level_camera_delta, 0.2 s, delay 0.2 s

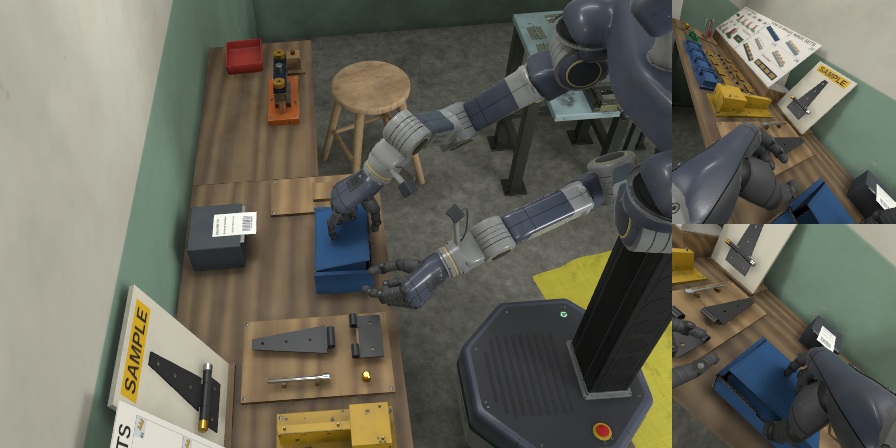R -17 1013 839, 2 100 -7, -98 0 -22, 46, tips 15 5 124, 15 88 125, 7 44 68, -10 42 60, -22 40 55. L 15 1010 713, -89 34 29, 31 0 95, 14, tips 15 -26 124, 15 -67 125, 7 -43 74, -10 -40 66, -22 -39 60. Base. Camera 1102, -4 76 65, 100 5 0

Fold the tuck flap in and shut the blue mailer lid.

R507511500504500485494t500502500i501491501m500500500r500500500l500500500 L500500500500500500501t500500500i500500500m500500500r500499500l501500499 B500500500
